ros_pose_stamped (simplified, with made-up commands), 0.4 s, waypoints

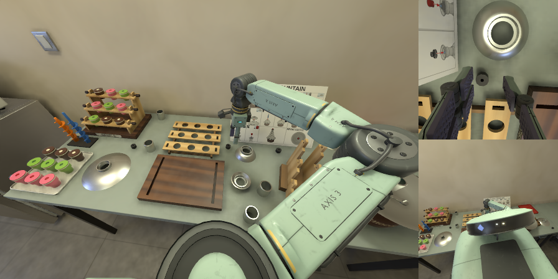R 716 -54 95, -1 -1 -100, -100 -7 1, 40. Base. Camera 236 10 550, 70 9 -71, 12 -99 0
pose: {position: {x: 0.7165, y: -0.0538, z: 0.0946}, orientation: {x: 0.731, y: -0.683, z: 0.002, w: 0.007}}
gripper: {position: 0.0396}
base: {forward: 0.0000, left: 0.0000, turn_left: 0.000}

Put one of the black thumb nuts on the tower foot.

pose: {position: {x: 0.7255, y: -0.0279, z: 0.0719}, orientation: {x: 0.728, y: -0.686, z: 0.002, w: 0.001}}
base: {forward: -0.0001, left: -0.0002, turn_left: 0.000}
